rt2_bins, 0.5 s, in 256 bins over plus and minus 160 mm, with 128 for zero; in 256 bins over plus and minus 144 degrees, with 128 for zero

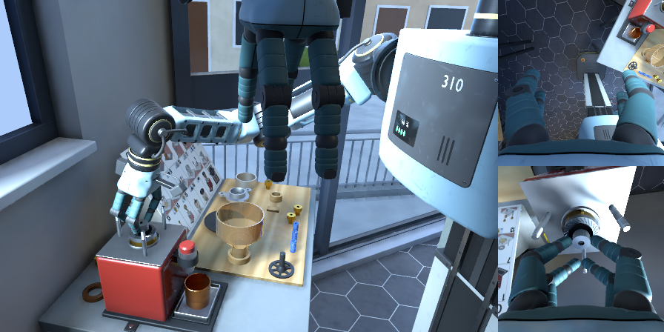R 574 -210 198, 23 -12 -97, 45 89 0, 24, tips 18 -20 130, 19 20 131, -19 8 128, -19 -9 127. L 382 153 506, 0 0 -100, 0 -100 0, 112, tips 19 66 131, 19 -66 131, -19 -66 131, -19 66 131. Base. Camera 460 435 605, -17 -89 -42, -99 17 3

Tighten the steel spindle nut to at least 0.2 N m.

0 127 128 130 128 128 130 195 129 128 129 128 128 128 128 137 131 128 119 131 128 128 128 128 128 128 0 128 128 128 128 128 128 128 128 128 128 128 128 128 128 128
